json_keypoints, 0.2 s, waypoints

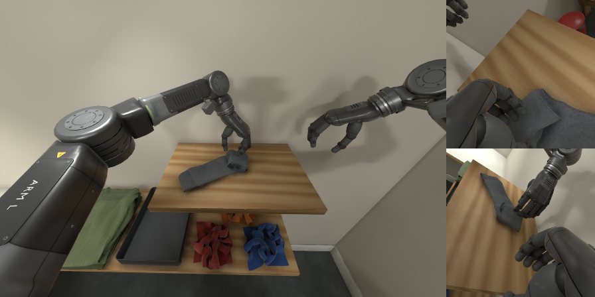R 444 -302 457, 5 12 -99, 34 93 13, 44, tips 15 17 125, 21 77 125, 4 76 126, -12 77 122, -28 79 109. L 511 -36 391, 4 18 -98, 22 96 19, 33, tips 15 -23 124, 21 -71 125, 4 -71 125, -13 -72 121, -28 -73 109. Base. Head 0 35. Camera 81 -3 706, 81 0 -58, 0 -100 0
{"right": {"points": [438.0, -317.3, 575.8, 433.4, -332.3, 452.6, 455.2, -272.6, 461.2], "thumb": [15.5, 17.2, 124.5], "index": [21.2, 76.5, 125.5], "middle": [3.8, 76.3, 125.6], "ring": [-12.5, 77.0, 122.0], "little": [-28.0, 79.1, 109.2]}, "left": {"points": [506.0, -58.5, 509.1, 517.2, -11.0, 396.3, 505.3, -62.0, 386.3], "thumb": [15.3, -22.8, 124.2], "index": [21.1, -70.8, 125.5], "middle": [4.0, -71.3, 125.4], "ring": [-12.5, -71.5, 121.4], "little": [-27.5, -73.5, 108.9]}, "base": [0.0, 0.0, 0.000], "head": [0.001, 0.618]}

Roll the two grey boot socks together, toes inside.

{"right": {"points": [438.2, -316.7, 575.8, 433.6, -331.8, 452.6, 455.3, -272.1, 461.2], "thumb": [15.3, 17.5, 124.5], "index": [20.4, 75.8, 125.5], "middle": [3.7, 76.3, 125.6], "ring": [-12.5, 76.8, 122.0], "little": [-27.3, 79.6, 109.3]}, "left": {"points": [502.5, -74.5, 512.2, 514.9, -23.1, 401.3, 502.8, -73.5, 389.3], "thumb": [15.4, -22.8, 124.2], "index": [21.1, -70.7, 125.5], "ring": [-12.5, -71.6, 121.4], "little": [-27.1, -72.9, 109.4]}, "base": [0.0, 0.1, 0.000]}
